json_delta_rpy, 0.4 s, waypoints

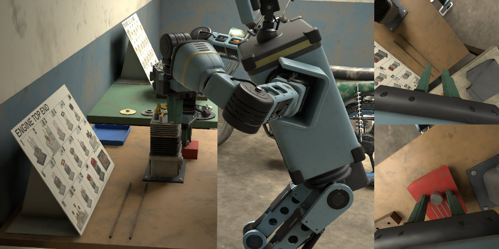R 376 -176 55, 0 0 -100, 27 96 0, 42. L 390 332 315, 0 0 -100, -55 83 0, 25. Base. Camera 292 1693 760, 4 -95 -32, -100 -6 3

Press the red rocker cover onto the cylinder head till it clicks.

{"right": {"position": {"x": 0.5, "y": -0.6, "z": 0.6}, "rotation": {"roll": 0.0, "pitch": -0.2, "yaw": -0.5}, "grip": 0.04}, "left": {"position": {"x": 0.3, "y": 0.4, "z": 0.3}}, "base": {"forward": -0.3, "left": 0.0, "turn_left": 0.0}}
